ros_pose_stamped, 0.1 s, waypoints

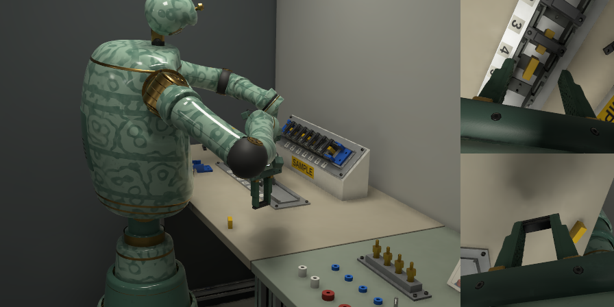R 310 -227 81, 0 0 -100, -87 -49 -1, 33. L 399 159 77, -10 21 -97, 89 45 1, 58. Base. Camera -117 -1941 727, 19 94 -28, 98 -19 0
right_pose: {position: {x: 0.3097, y: -0.2274, z: 0.0813}, orientation: {x: -0.864, y: 0.503, z: -0.001, w: 0.003}}
right_gripper: {position: 0.0328}
left_pose: {position: {x: 0.3987, y: 0.1586, z: 0.0773}, orientation: {x: -0.520, y: -0.846, z: -0.066, w: 0.097}}
left_gripper: {position: 0.0576}
base: {forward: 0.0000, left: 0.0000, turn_left: 0.000}

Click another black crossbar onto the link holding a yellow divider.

right_pose: {position: {x: 0.3345, y: -0.1436, z: 0.0873}, orientation: {x: -0.842, y: 0.539, z: -0.002, w: 0.002}}
right_gripper: {position: 0.0003}
left_pose: {position: {x: 0.3920, y: 0.2496, z: 0.0766}, orientation: {x: -0.311, y: -0.946, z: -0.034, w: 0.088}}
left_gripper: {position: 0.0453}
